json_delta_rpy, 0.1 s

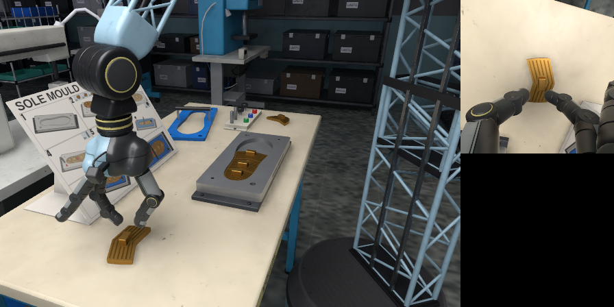R 825 251 70, 1 0 -100, 91 -41 1, 23, tips 0 -24 176, 30 118 163, 0 22 178, -30 125 157. Camera 773 834 454, -23 -88 -42, -97 26 0

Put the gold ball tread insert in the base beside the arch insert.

{"arm": {"position": {"x": 0.9, "y": 1.0, "z": -2.7}, "rotation": {"roll": 0.1, "pitch": 0.3, "yaw": 0.5}, "index": {"index_x": 0.0, "index_y": 1.5, "index_z": -1.1}}}
